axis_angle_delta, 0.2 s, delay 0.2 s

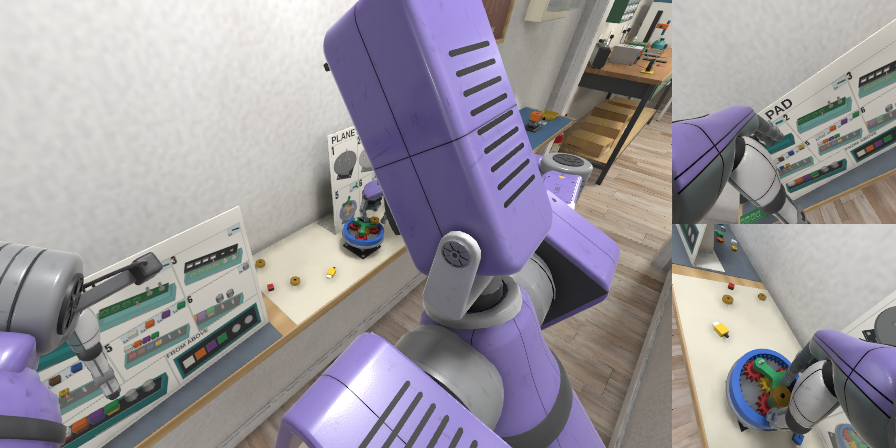R 440 -364 977, 0 -1 -100, 83 56 -1, 17, tips 15 24 124, 15 70 126, 6 43 73, -10 40 66. L 391 308 1173, 0 0 -100, -100 0 0, 96, tips 15 12 123, 21 -106 124, 4 -106 125, -13 -107 122. Base. Camera 33 302 1544, 50 -62 -61, -76 -65 3

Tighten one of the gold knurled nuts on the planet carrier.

right position: 0.2 -0.1 0.0; rotation: 0.01 0.00 1.00 47.9; gripper: 1.8; thumb: 0.0 0.0 0.0; index: 0.0 -0.1 0.0; middle: 0.0 0.0 0.0; ring: 0.0 0.0 0.0
left position: 0.0 0.0 0.0; rotation: 0.91 0.41 0.08 0.1
base: 0.0 0.0 0.0
